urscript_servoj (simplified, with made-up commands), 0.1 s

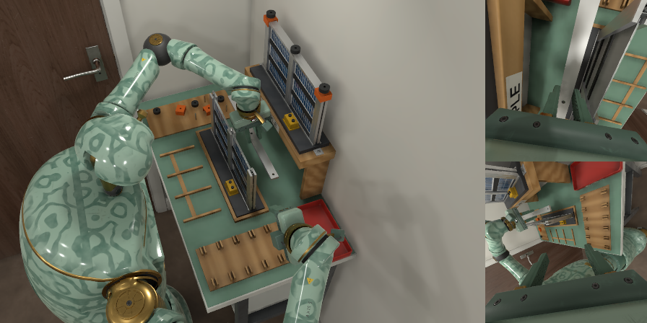R joints 109 59 -73 113 -76 87 -150, 434 -141 326, -3 70 -71, 4 -71 -70, 69. L joints 122 50 -107 108 -115 98 -62, 513 247 183, 14 2 -99, -99 -4 -14, 24. Torso joints 262. Base. Camera 176 -625 1259, 20 58 -79, 95 -32 1
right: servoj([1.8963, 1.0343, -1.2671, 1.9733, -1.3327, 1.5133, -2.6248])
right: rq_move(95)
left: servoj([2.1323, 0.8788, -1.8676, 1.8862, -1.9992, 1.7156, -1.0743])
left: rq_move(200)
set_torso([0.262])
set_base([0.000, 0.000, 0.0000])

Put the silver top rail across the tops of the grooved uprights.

right: servoj([1.8967, 1.0348, -1.2670, 1.9744, -1.3332, 1.5131, -2.6239])
left: servoj([2.2428, 0.9287, -1.8565, 1.9444, -1.9449, 1.8446, -1.1345])
left: rq_move(255)
set_base([0.000, 0.000, 0.0001])
